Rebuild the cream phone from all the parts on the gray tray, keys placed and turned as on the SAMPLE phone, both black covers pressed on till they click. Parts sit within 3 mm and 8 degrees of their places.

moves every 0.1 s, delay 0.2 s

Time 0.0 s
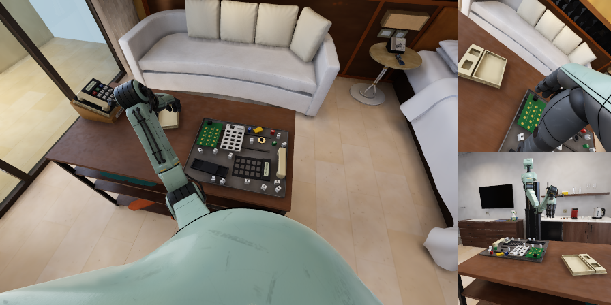C556 R433650393500600500524500597115t519487648i527625649m505626650r484626645e466642302 E513556

hold
E509499
E531495
E562490
E595485
E621481
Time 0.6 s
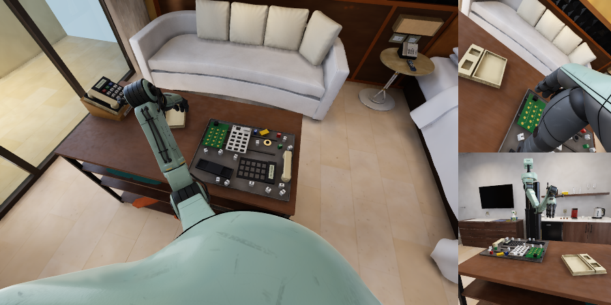C555 R445650397500600500531500595115t519487648i527625649m505626650r484626645e471642304 E517555

E638479
E642478
E633479
E613482
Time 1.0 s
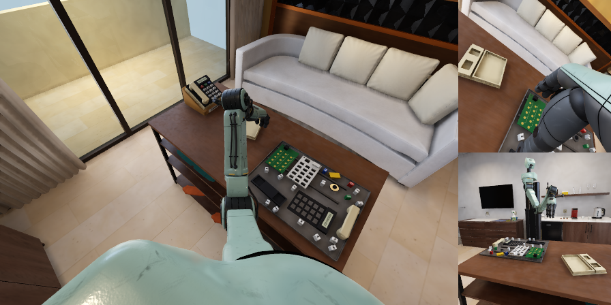C551 R535652399500600500575500567115t519487648i527625649m505626650r484626645e511644306 E547551

E583487
E548492
hold
hold
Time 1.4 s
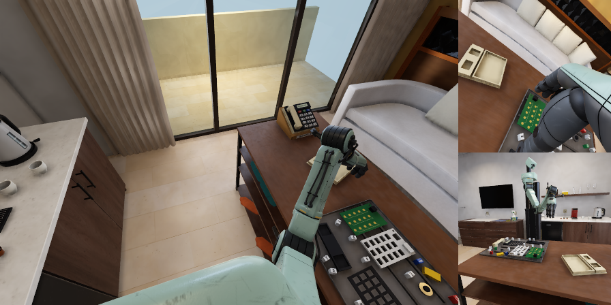C546 R608653362500600500597500525115t519487648i527625649m505626650r484626645e544645290 E575546

hold
hold
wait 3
B500500504
B500500510
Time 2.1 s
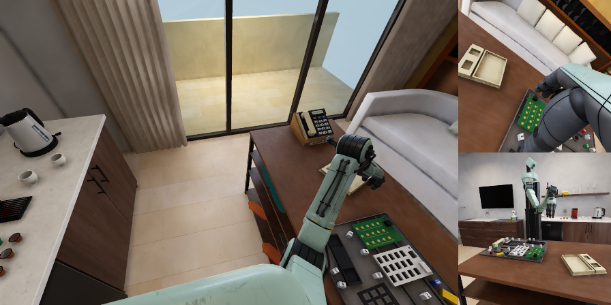C546 R614653357500600500598500521115t519487648i527625649m505626650r484626645e546645288 E577546

B500500517
B500500523
R499500501 B500500529
B500500535
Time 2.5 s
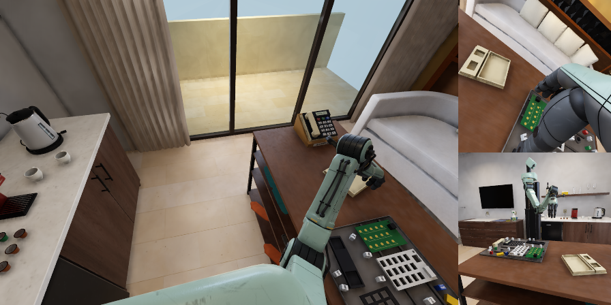C546 R614653357500600500598500521115t519487648i527625649m505626650r484626645e546645288 E577546

B500500541
B500500546
R499500500 B500500550
B500500554
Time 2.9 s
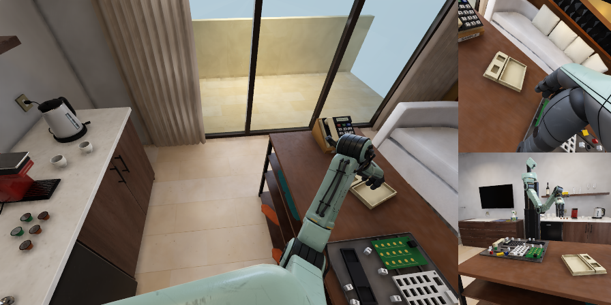C546 R614653357500600500598500521115t519487648i527625649m505626650r484626645e546645288 E577546

B500500558
B500500561
R499499501 B500500563
B500500565
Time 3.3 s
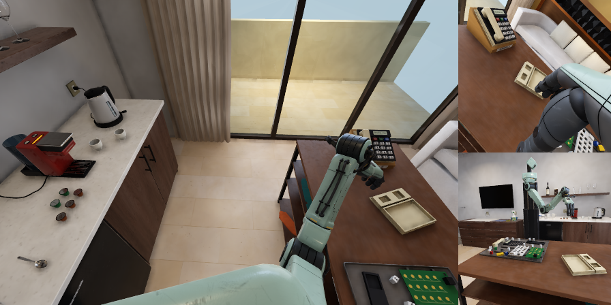C546 R614653357500600500598500521115t519487648i527625649m505626650r484626645e546645288 E577546

R500500500 B500500567
B500500568
B500500567
B500500566
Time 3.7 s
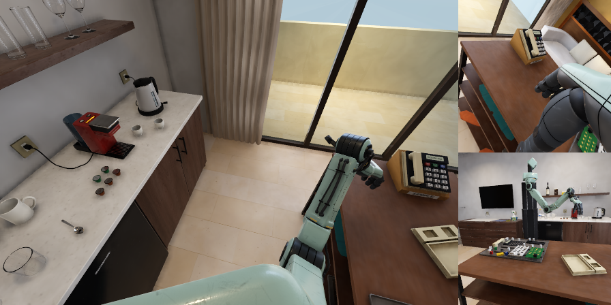C546 R614653357500600500598500521115t519487648i527625649m505626650r484626645e546645288 E577546

B500500565
B500500563
B500500561
B500500558
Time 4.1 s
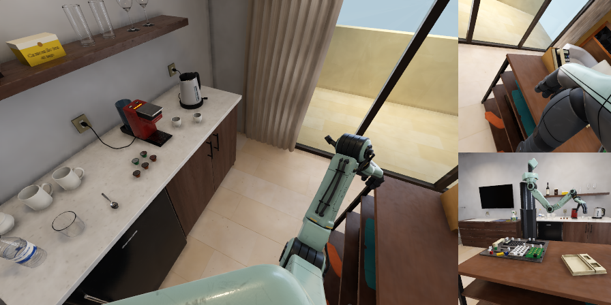C546 R614653357500600500598500521115t519487648i527625649m505626650r484626645e546645288 E577546

B500500554
B500500550
B500500545
B500500540
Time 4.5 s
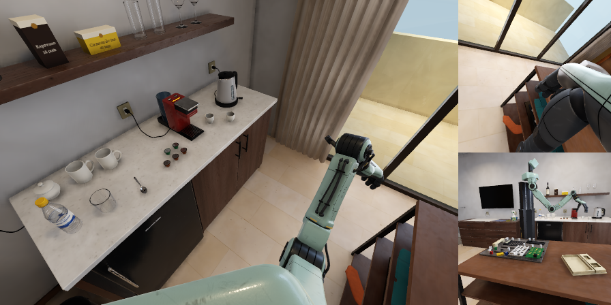C546 R614653357500600500598500521115t519487648i527625649m505626650r484626645e546645288 E577546

R501500499 B500500534
B500500528
B500500522
B500500516
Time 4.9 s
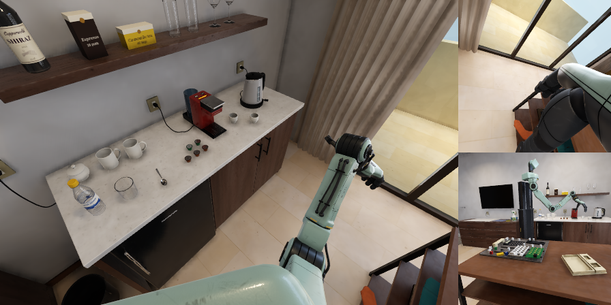C546 R614653357500600500598500521115t519487648i527625649m505626650r484626645e546645288 E577546

R501499499 B500500510
B501500504
B505500504
B513500508
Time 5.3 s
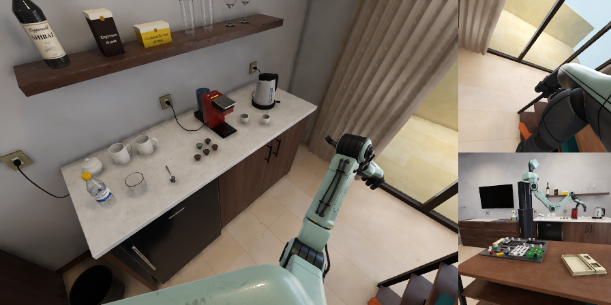C546 R614653357500600500598500521115t519487648i527625649m505626650r484626645e546645288 E577546

R501501500 B523500514
B531501520
B539501526
R501501501 B545501528
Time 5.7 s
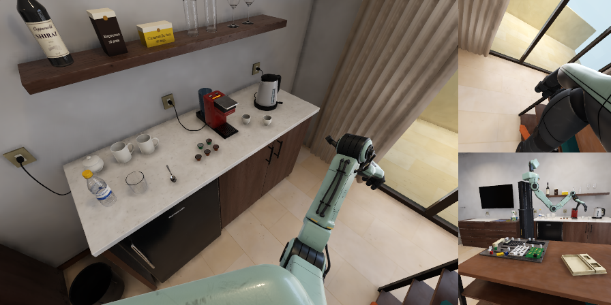C546 R615653357500600500598500521115t519487648i527625649m505626650r484626645e547645288 E577546

B551501532
B555502536
B558502538
R500501501 B559502538
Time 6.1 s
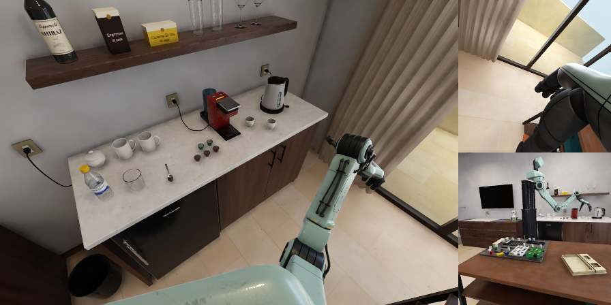C546 R614653357500600500598500521115t519487648i527625649m505626650r484626645e547645288 E577546

B560502539
B559502538
B556502536
B552502533
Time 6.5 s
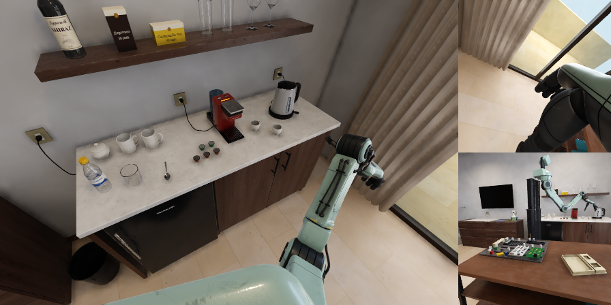C546 R614653357500600500598500521115t519487648i527625649m505626650r484626645e546645288 E577546

B547502530
R499499500 B540501525
B533501520
B525501516
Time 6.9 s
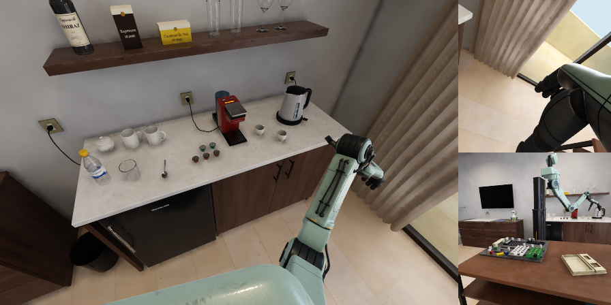C546 R614654357500600500598500521115t519487648i527625649m505626650r484626645e545645288 E577546

R499499499 B516501510
B507500503
B501500499
B500500494
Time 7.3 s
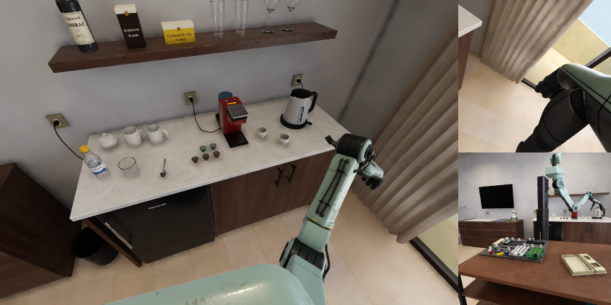C546 R614654357500600500598500521115t519487648i527625649m505626650r484626645e545645288 E577546

R499499499 B500500488
B500500483
B500500478
R501500499 B500500472
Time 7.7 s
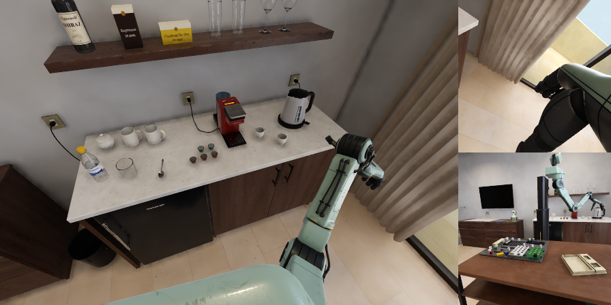C546 R614653357500600500598500521115t519487648i527625649m505626650r484626645e547645288 E577546

B499500467
B499500463
B500500459
B501500454
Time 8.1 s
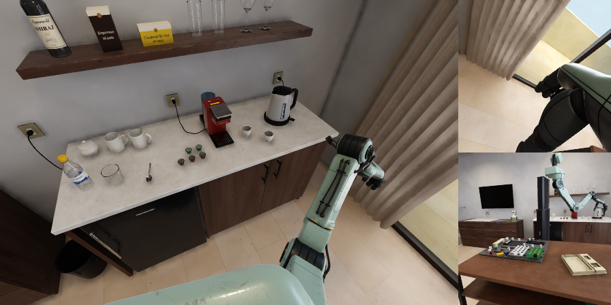C546 R614653357500600500598500521115t519487648i527625649m505626650r484626645e546645288 E577546

R501500499 B500500450
B500500446
R500499499 B500500443
B500500440
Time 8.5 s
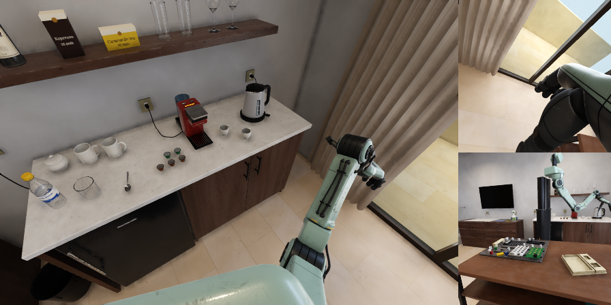C546 R614653357500600500598500521115t519487648i527625649m505626650r484626645e546645287 E577546

B500500438
B500500436
B500500434
R500500499 B500500432
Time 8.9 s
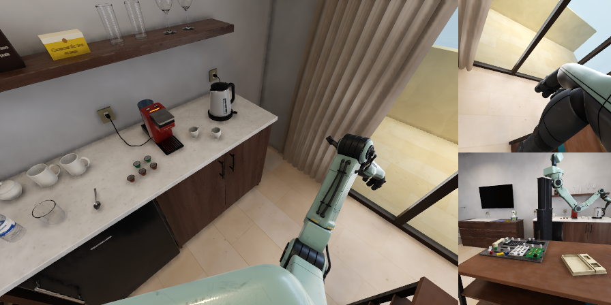C546 R615653357500600500598500521115t519487648i527625649m505626650r484626645e547645288 E577546

B500500432
B500500431
B500500431
B500500432
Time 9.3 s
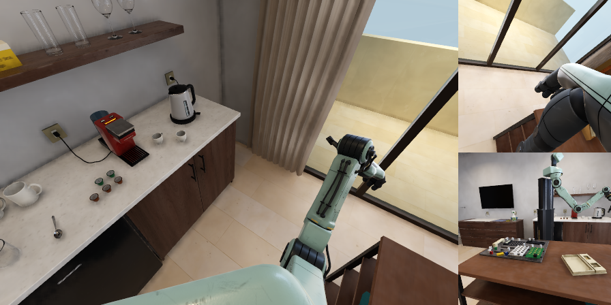C546 R615653356500600500598500521115t519487648i527625649m505626650r484626645e546645288 E577546

B500500433
B500500434
B500500436
B500501438
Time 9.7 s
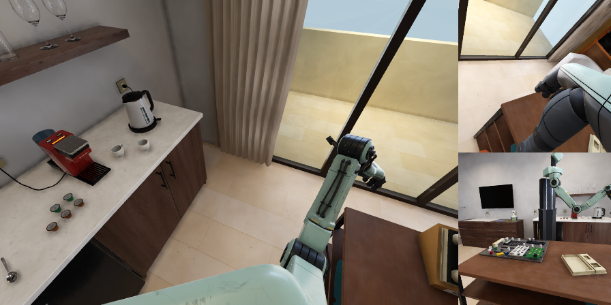C546 R615653356500600500598500521115t519487648i527625649m505626650r484626645e546645288 E577546

B500501440
B500501443
B500501447
B500501450
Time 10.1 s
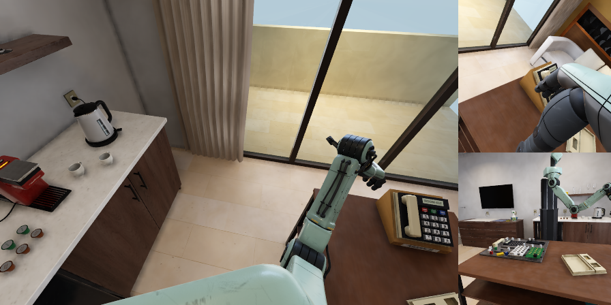C546 R615653356500600500598500521115t519487648i527625649m505626650r484626645e546646288 E577546

B501501454
B501501458
R499500501 B500501463
B500501468
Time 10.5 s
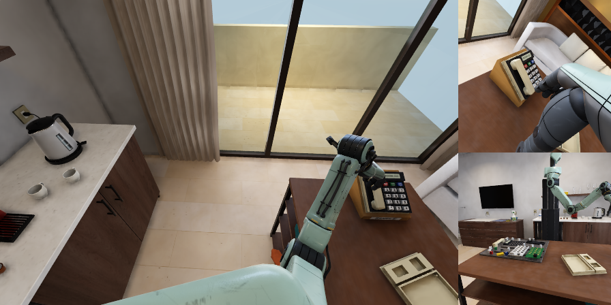C546 R615653356500600500598500521115t519487648i527625649m505626650r484626645e547646288 E577546

B500501473
B500501477
B500501483
R500500501 B500501488
